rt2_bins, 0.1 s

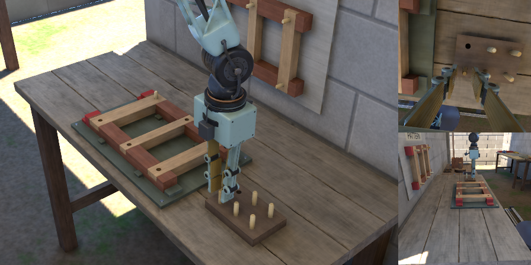R 719 -208 873, -1 1 -100, 0 -100 -1, 34. Camera 74 -920 1693, 52 64 -57, 78 -63 0

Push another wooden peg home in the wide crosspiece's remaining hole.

0 128 128 127 128 128 128 206
